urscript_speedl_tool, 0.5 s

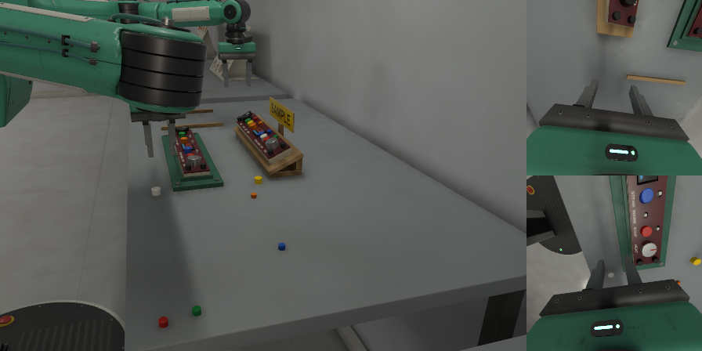R -223 303 905, 0 100 1, 96 -1 28, 36. L -80 235 1371, 0 100 0, -98 0 -21, 60. Base. Camera 1179, 0 37 93, 100 0 0

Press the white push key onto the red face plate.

speedl(in_tool([-0.117, -0.036, 0.067, -0.01, 0.01, 0.02]), a=5) # right
rq_move(172) # right
speedl(in_tool([0.002, 0.000, -0.001, 0.00, 0.00, 0.00]), a=5) # left
rq_move(117) # left
set_base([0.000, 0.000, 0.000])
